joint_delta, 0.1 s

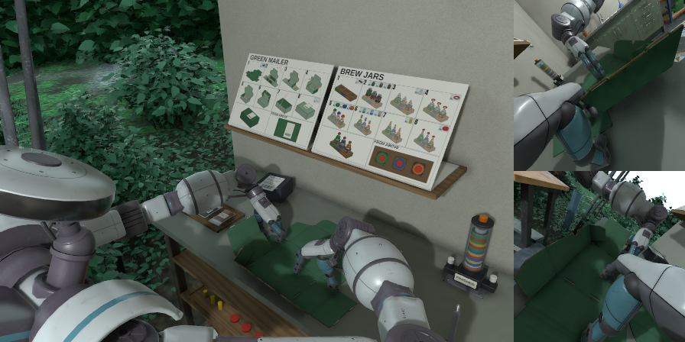R joints 103 48 -82 92 105 -57 -48, 748 -140 21, 1 2 -100, 12 99 2, 119, tips 22 -9 152, 30 130 154, 6 131 154. L joints 92 28 -54 63 99 -80 -76, 853 112 2, 4 -12 -99, 15 98 -11, 26, tips 24 -26 133, 25 -90 135, 8 -54 93. Torso joints 382. Camera -79 -652 918, 67 58 -46, 63 -77 -7

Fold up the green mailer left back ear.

R504488485490481492518499t500501500i500500500m497502500 L505498489493509506497501t499500501i499501501m500500499
